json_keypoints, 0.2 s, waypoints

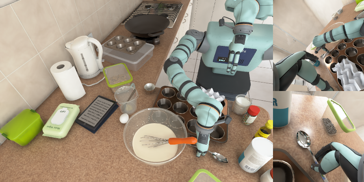R 672 -104 918, -30 -1 -95, 95 0 -30, 19, tips 13 24 104, 18 56 105, 3 56 105. L 401 -59 1162, 0 0 -100, -100 0 0, 81, tips 13 10 103, 18 -89 104, 3 -90 105. Camera 1049 -188 1589, -65 -30 -70, -35 93 -9
{"right": {"points": [708.4, -103.5, 1032.0, 653.7, -104.5, 923.5, 690.6, -104.3, 911.8], "thumb": [12.8, 24.3, 103.8], "index": [17.6, 55.5, 105.4], "middle": [3.5, 55.7, 105.0]}, "left": {"points": [401.3, -58.4, 1281.7, 351.1, -58.6, 1161.6, 451.7, -58.6, 1161.7], "thumb": [12.7, 10.3, 103.3], "index": [17.8, -89.0, 104.3], "middle": [3.4, -89.5, 105.3]}}

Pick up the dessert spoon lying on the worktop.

{"right": {"points": [700.2, -103.7, 1033.8, 653.9, -103.5, 921.1, 694.5, -103.3, 912.1], "thumb": [12.9, 22.8, 104.0], "index": [17.6, 56.2, 105.5], "middle": [3.5, 56.1, 105.3]}, "left": {"points": [401.5, -58.4, 1281.6, 351.2, -58.4, 1161.6, 451.8, -58.5, 1161.6]}}
